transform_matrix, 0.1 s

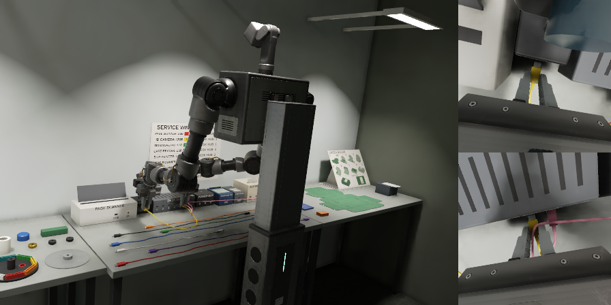R 501 38 808, 24 -1 -97, -3 -100 0, 16. L 524 247 810, 24 0 -97, -3 -100 0, 16. Base. Camera -1086 1131 1436, 75 -64 -17, -64 -76 10
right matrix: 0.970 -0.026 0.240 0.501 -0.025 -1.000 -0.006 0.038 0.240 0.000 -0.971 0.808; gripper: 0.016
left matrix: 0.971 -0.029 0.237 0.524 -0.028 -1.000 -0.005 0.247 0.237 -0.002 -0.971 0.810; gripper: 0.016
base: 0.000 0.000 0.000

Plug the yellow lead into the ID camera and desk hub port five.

right matrix: 0.970 -0.028 0.241 0.506 -0.028 -1.000 -0.002 0.039 0.241 -0.005 -0.971 0.809; gripper: 0.000
left matrix: 0.971 -0.029 0.238 0.530 -0.029 -1.000 -0.005 0.247 0.238 -0.002 -0.971 0.809; gripper: 0.000
